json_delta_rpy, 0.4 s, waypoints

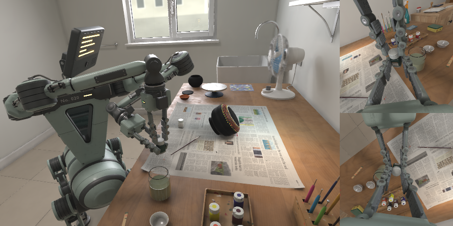R 530 184 925, 0 0 -100, -2 100 0, 26. L 523 182 882, 89 31 -34, 33 -94 0, 28. Camera 1078 -85 1283, -79 45 -41, 52 85 -6

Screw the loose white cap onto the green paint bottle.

{"right": {"position": {"x": 0.3, "y": -0.8, "z": -2.4}, "rotation": {"roll": 0.0, "pitch": 0.0, "yaw": -6.5}, "grip": 0.14}, "left": {"position": {"x": 0.0, "y": 0.2, "z": 1.6}, "rotation": {"roll": -0.1, "pitch": -0.2, "yaw": 0.1}, "grip": 0.12}}
